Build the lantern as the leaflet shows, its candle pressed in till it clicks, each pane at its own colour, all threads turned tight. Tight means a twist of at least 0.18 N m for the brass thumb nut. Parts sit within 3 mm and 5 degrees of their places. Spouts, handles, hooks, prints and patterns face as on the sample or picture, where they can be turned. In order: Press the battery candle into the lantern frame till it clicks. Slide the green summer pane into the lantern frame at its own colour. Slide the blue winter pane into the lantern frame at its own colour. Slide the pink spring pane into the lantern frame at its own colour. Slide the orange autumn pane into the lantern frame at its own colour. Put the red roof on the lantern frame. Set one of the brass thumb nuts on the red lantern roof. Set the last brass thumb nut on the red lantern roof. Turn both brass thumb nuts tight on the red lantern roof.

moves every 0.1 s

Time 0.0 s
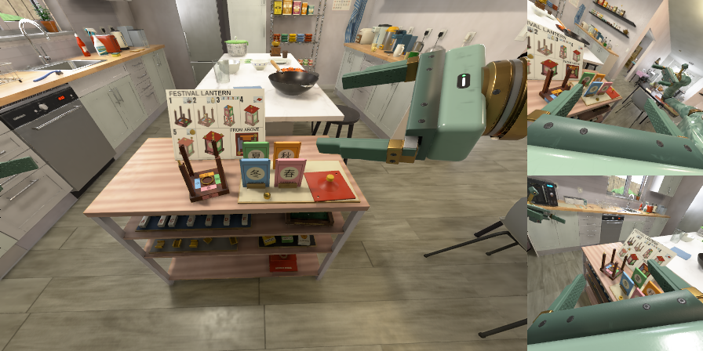C542 R520525306421529553541460582110e618555270 L415538290577508564562467429110e380594216 E500543

hold
R500496499 L500496499e499496497
R500488498e502487495 L500489498e497486493
R500480497501500500500e502478492 L500480498501500500500e495476489
R500476497e502474492 L500476498e494471490
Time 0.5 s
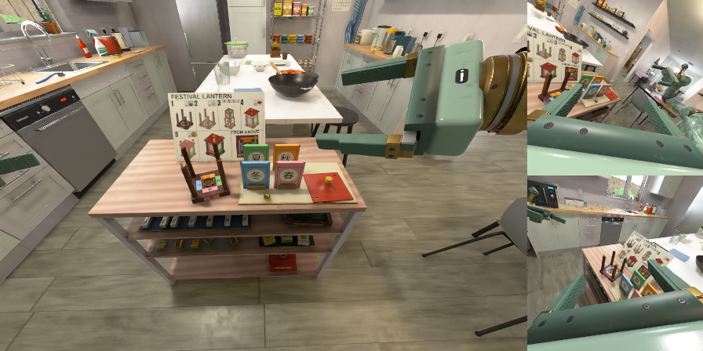C542 R520524307421529554540459582110e619555270 L415538292577507564562468429110e379594216 E500543

R500475499e500474493 L500475499e493471492
R500478502e500477494 L500478501e495473493
R501485502e501482492 L500485502e498477491
R501495501499500500500e501491494 L500494501499500500500e499487493
Re501498498 Le500496497
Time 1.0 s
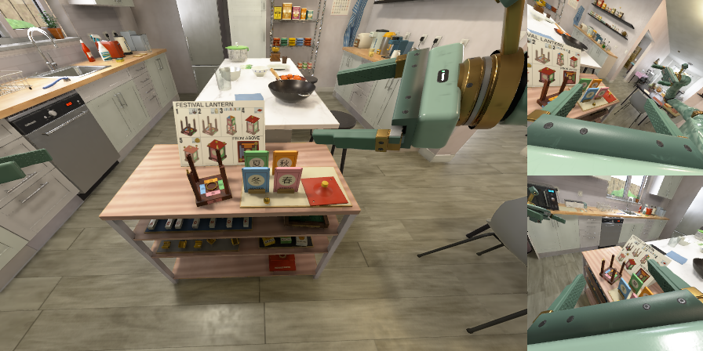C542 R520525312421529553540460582110e619554271 L415539296577508563562467429110e377590216 E500543

R500501501
hold
L500499499
L500499499
L501498500501500500500
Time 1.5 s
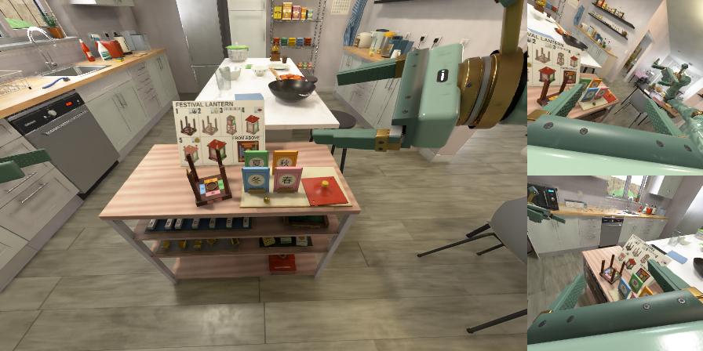C542 R520525312421529553540460582110e619554271 L415539296577508564562467429110e377590215 E500543

L503494500503501499500e499499501
L506488500506503498500e498498502
L509482500509504497500e497497505
L511476500512505496500e496496507
L513470499515505494500e496496508
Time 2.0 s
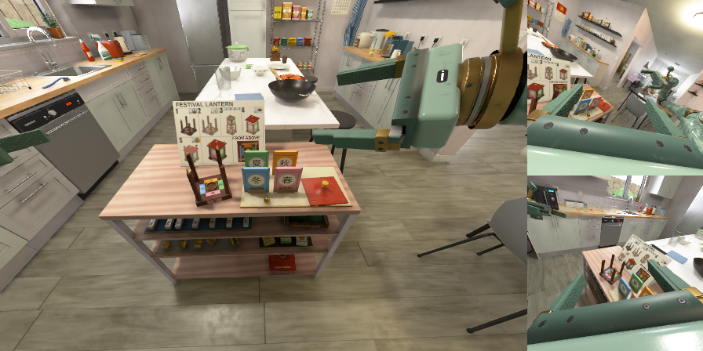C542 R520525312421529553540460582110e619554270 L419531297580497559557474422110e375589217 E500543

L512464499517505491500e495495509
L511459498518505489500e494494510
L508456499518504486500e494492511
L504454500517502483500e494492512
L499454503515500481500e494491513
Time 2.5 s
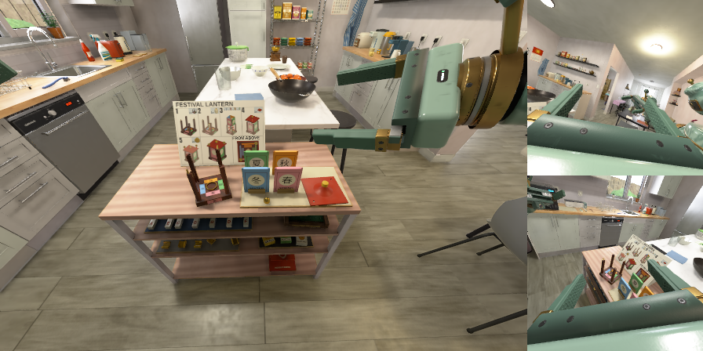C542 R520525312421529553540460582110e619554270 L424507296579459546546490412110e372585223 E500543

L494455509511497480500e493489513
L489460516507493479500e493488513
L484467523502490479500e493488512
L481477531496488480500e493486512
L480489540490486482500e493485511
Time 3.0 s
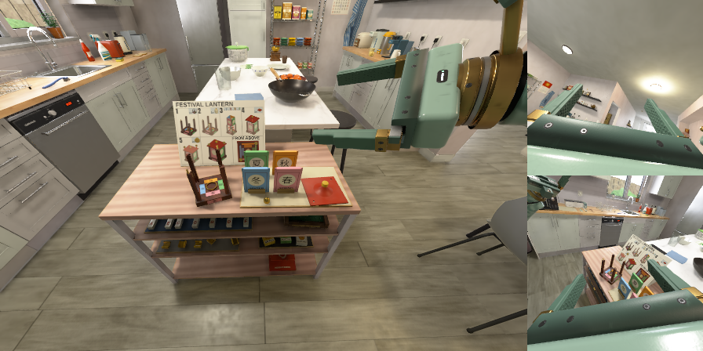C542 R520525312421529553540460582110e619554270 L417490308551433553554476419110e368577230 E500543

L482503546484483486500e493484511
L485518550478482492500e493483510
L487532549474482497500e493482508
L490546546470483502500e494481507
L494556539467485507500e494481506
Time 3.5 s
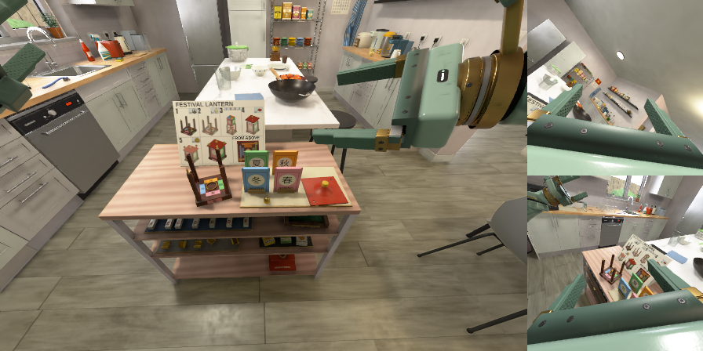C542 R520525312421529553540460582110e619554270 L410506334524462589572445457110e364569235 E500543

L497564529465487512500e494481505
L498569519465490517500e494481503
L498570508465493519500e494481502
L497567498466497520500e495481502
L496562489468500521500e495483500
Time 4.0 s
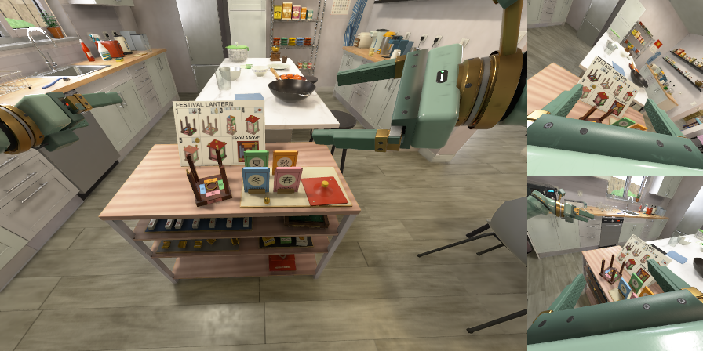C542 R520525312421529553540460582110e619554270 L409541339512527596592460500110e362560237 E500543

L495555483471502520500e496484500
L495547479474503519500e496485499
L494540478477505517500e498487500
L494532478480505514500e498490499
L494525480483505511500e499492500
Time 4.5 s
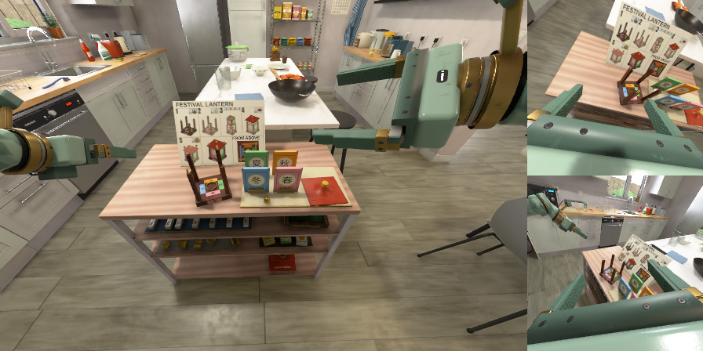C542 R520525312421529553540460582110e619554270 L406562330503564577599489504110e360554236 E500543

L496518484487504509500e499493501
L497512488491503506500e499495500
L498506493495502503500e499497499
L499502497498501501500
hold
hold
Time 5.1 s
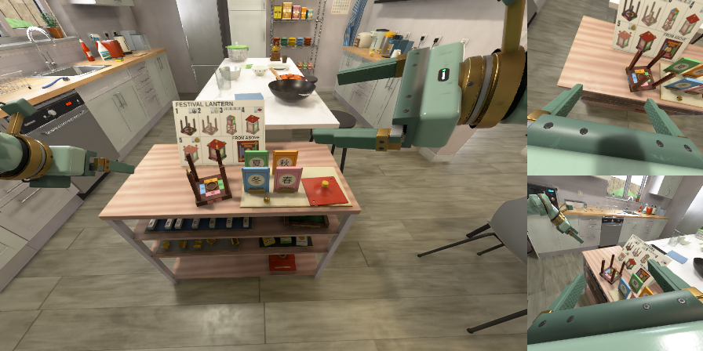C542 R520525312421529553540460582110e619554270 L404568325500574567600500500110e360551236 E500543

hold
R499499499500499500500
R497499498500498501500e501498499
R495499496499496501500e501497499
R493498494499494502500e501497499
R491496493499492503500e501497499
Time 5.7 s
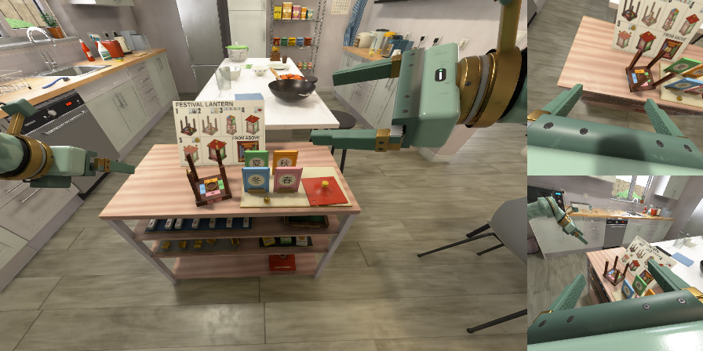C542 R518525310417528549536461585110e619553270 L404568325500574567600500500110e360551236 E500543

R491495493498491504500e501496499
R490493493498490505500e502495499
R490491492498490507500e502495499
R491487493498490509500e503495498
R492483495497490512500e502494498
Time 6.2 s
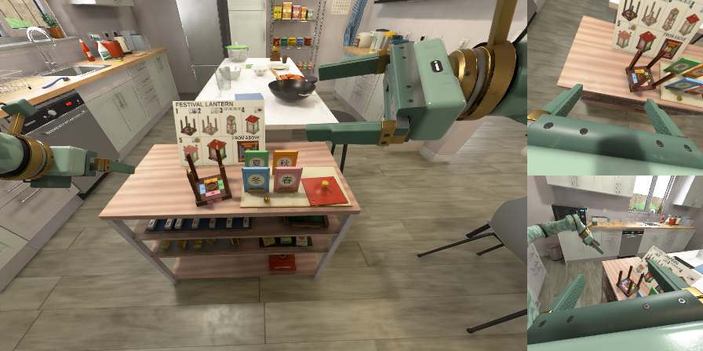C542 R513521307408522534526467591110e620550270 L404568325500574567600500500110e360551236 E500543

R494478498496491514500e503493498
R497475503495493516500e504493497
R501472509495496518500e503493497
R507470517494500520500e504495496
R513469526493504522500e503493496
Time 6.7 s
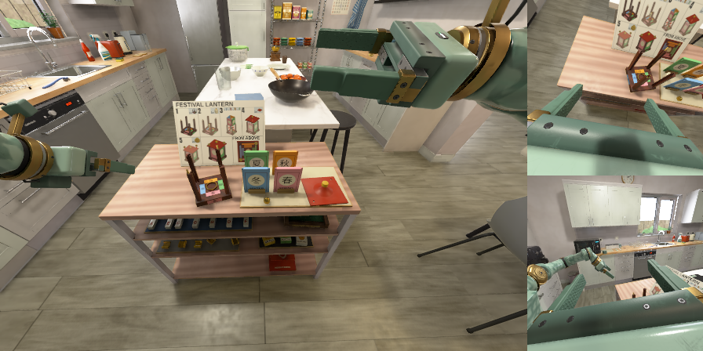C542 R512507310403494522522484596110e622546269 L404568325500574567600500500110e360551236 E500543

R519470535492508523500e504492495
R527473544491513523500e503491495
R535478553490518522500e504493495
R544486560488522520500e504494495
R553497564486525518500e504493494
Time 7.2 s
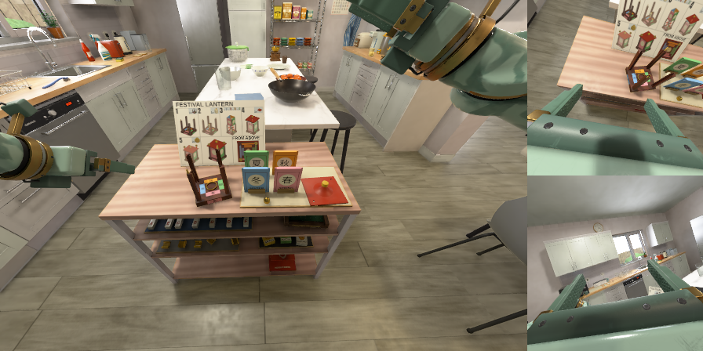C542 R525495332418465545544510589110e623542266 L404568325500574567600500500110e360551236 E500543

R562508566483529516500e504491493
R569517563481531513500e504491493
R574529558479532510500e503494495
R578539549477533508500
R579546539474533506500
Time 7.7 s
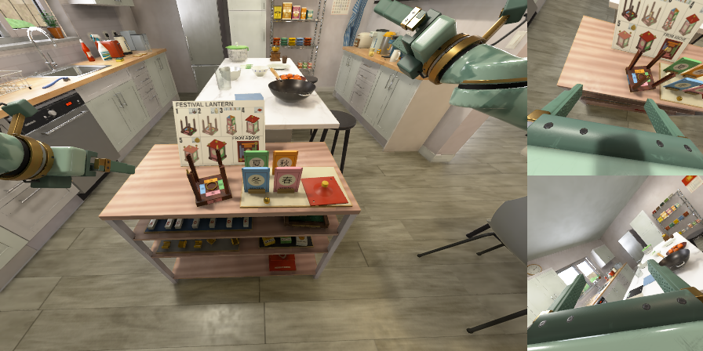C542 R564506368469477592577551538110e625538263 L404568325500574567600500500110e360551236 E500543

R577549526473531505500
R573552513472528504500
R567553502470526504500
R559551492469523503500
R550548483470520502500
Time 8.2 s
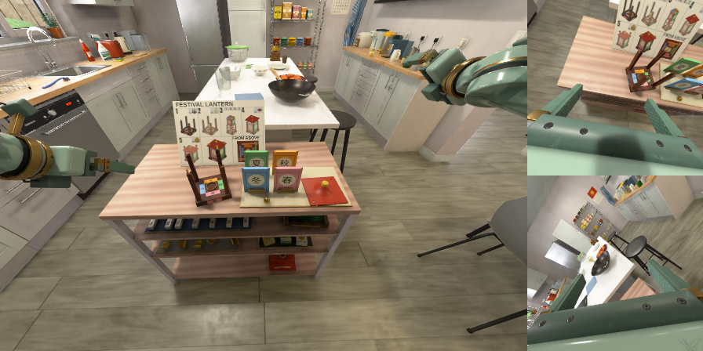C542 R599531375515522596577558475110e626535261 L404568325500574567600500500110e360551236 E500543

R542545476470516502500
R534540472471513503500
R527534469472510503500e500491499
R521529467473508502500
R516523467476505502500
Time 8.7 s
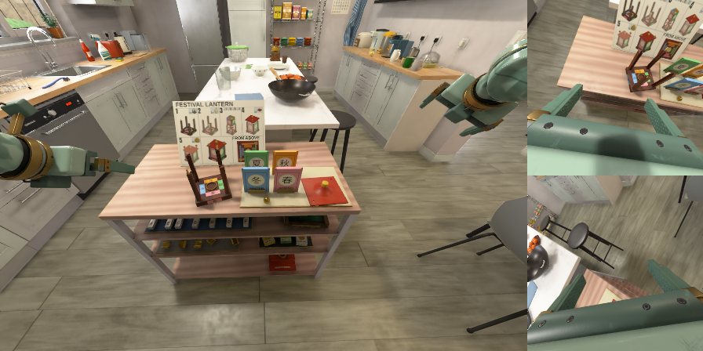C542 R619554360535570563564531430110e626532260 L404568325500574567600500500110e360551236 E500543

R512519469478503503500
R510514472480501503500
R506511475483500503500
R504508479485499502500
R503505482488499502500
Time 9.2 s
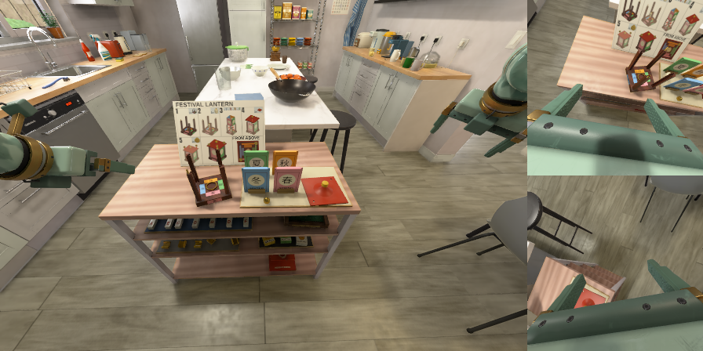C542 R624562346533588535562508422110e627531259 L404568325500574567600500500110e360551236 E500543

R502503486491499502500
R502502489493499501500
R501501492495499501500
hold
hold
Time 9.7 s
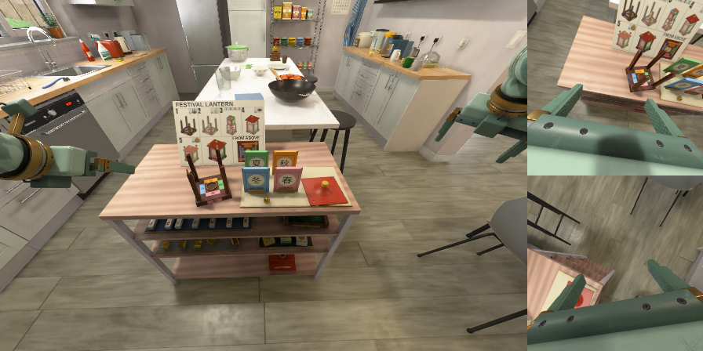C542 R625563341530592525563500423110e627530259 L404568325500574567600500500110e360551236 E500543

hold
B501501500
B502506500
R500500500 B505514500
B508523501
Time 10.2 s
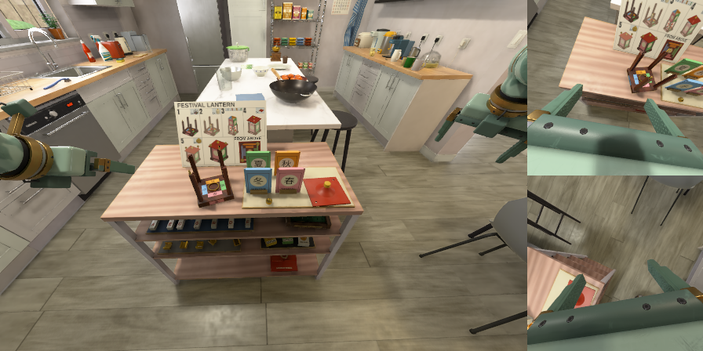C542 R625563341530592525563501422110e627530259 L404568325500574567600500500110e360551236 E500543

B512531501
B514537501
B517543501
B519550501
B521555501
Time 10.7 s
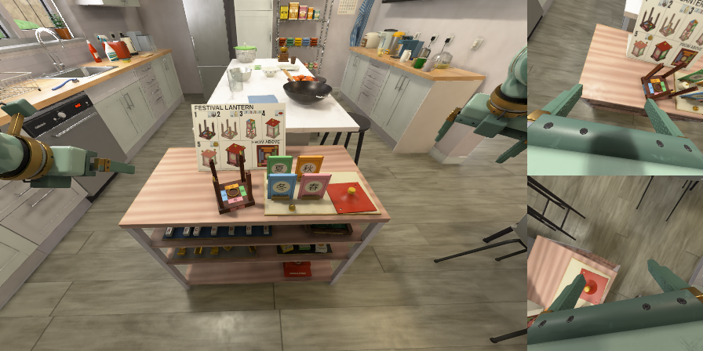C542 R625563341530592525563501422110e629530258 L404568325500574567600500500110e362551235 E500543

B522559502
B523563502
B524565502
B525567502
B526568502
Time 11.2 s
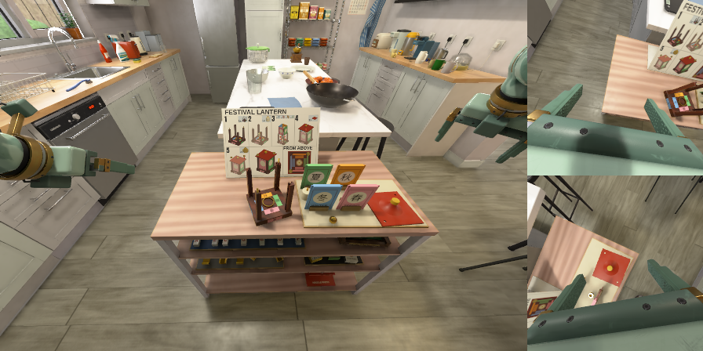C542 R625563341530592525563500422110e627530259 L404568325500574567600500500110e360551236 E500543

B525567502
B525565502
B524563501
B523560501
B521556502
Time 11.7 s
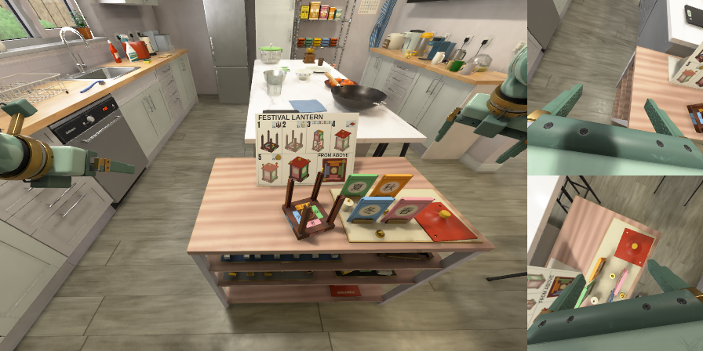C542 R625563341530592525563500422110e630530258 L404568325500574567600500500110e363551235 E500543

B519551502
B516545501
B514538501
B512531501
B509524501
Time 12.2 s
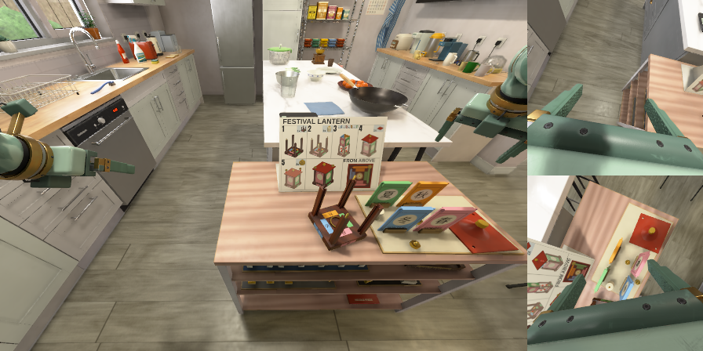C542 R625563341530592525563500422110e628530258 L404568325500574567600500500110e361551235 E500543

B506516500
B503508500
hold
hold
hold
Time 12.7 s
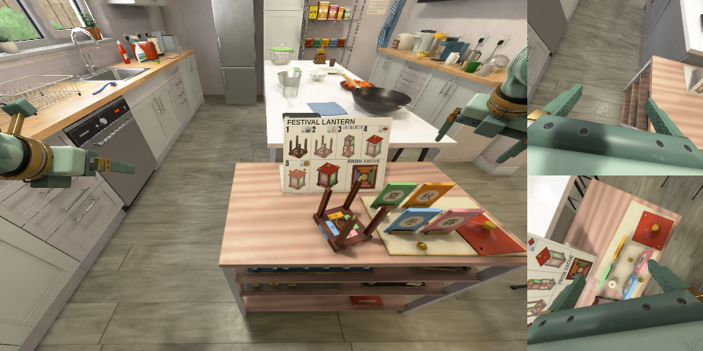C542 R625563341530592525563500422110e626530259 L404568325500574567600500500110e360551236 E500543

hold
hold
E488497
E462492
E428485
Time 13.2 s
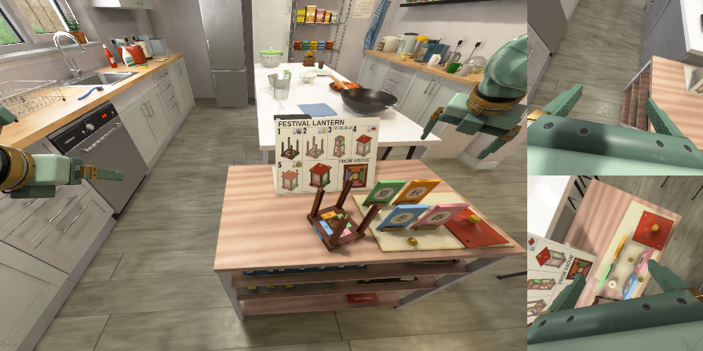C541 R615563351528592527569500428110e623531269 L396569317495574567600500508110e359552225 E495542

E397478
E378474
E376473
E391476
E422483
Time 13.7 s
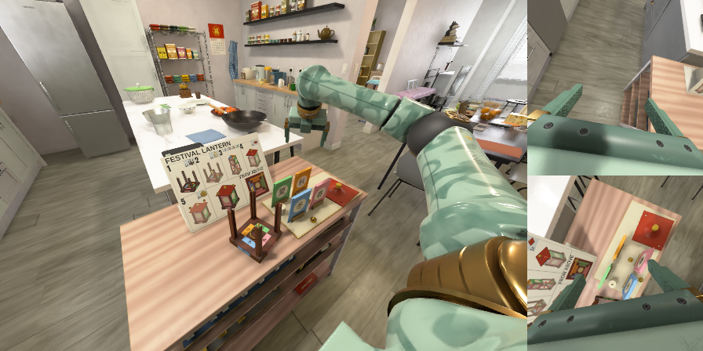C534 R524567395508592538598500480110e576534332 L362572243458574552578500563110e384555146 E461534

hold
hold
hold
hold
hold
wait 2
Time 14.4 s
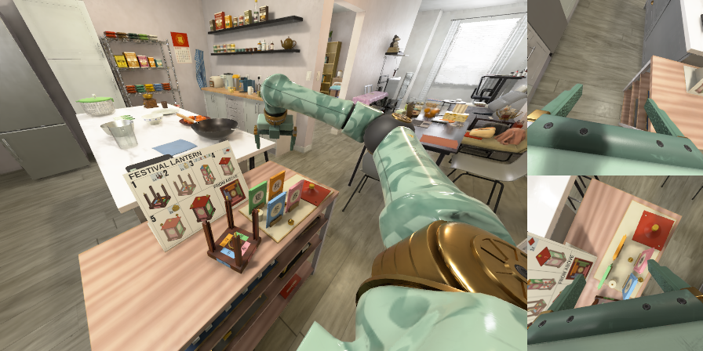C533 R506567396504592539599500490110e565535340 L361572229453574547571500571110e393556134 E455533

R499502499499498500500
R497505497499496500491
R495510494498492499500
R493515492496488498492
R490519490495485498500
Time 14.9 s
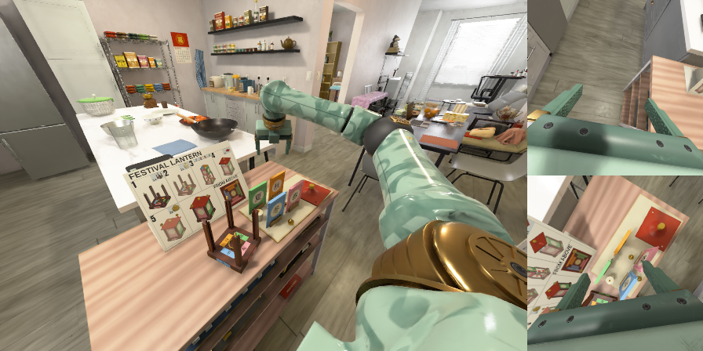C533 R504572394501593536600499501093e565536340 L361572229453574547571500571110e393556134 E455533

R488521488494483498491
R488522487494482498500
R488522487494481498491
R488522487494482498500
R488522487494482499492
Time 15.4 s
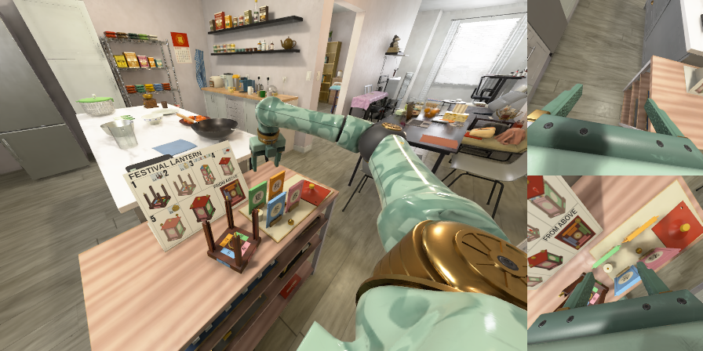C533 R497585387495597524593496537067e564540341 L361572229453574547571500571110e393556134 E455533

R489522488494482499500
R489522488494482498493
R490521488494483498500
R491519489495485498495
R493515491496488499500
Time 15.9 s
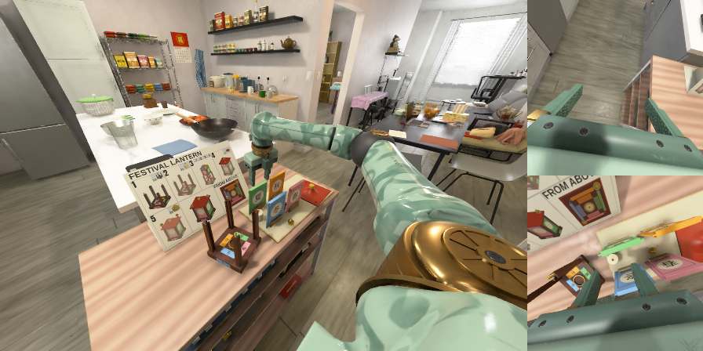C533 R491596381493599511577498564055e560544342 L361572229453574547571500571110e393556134 E455533

R494511493497490499500
R496507495498493499500
R498504497498496500500
hold
R500500499500500500500
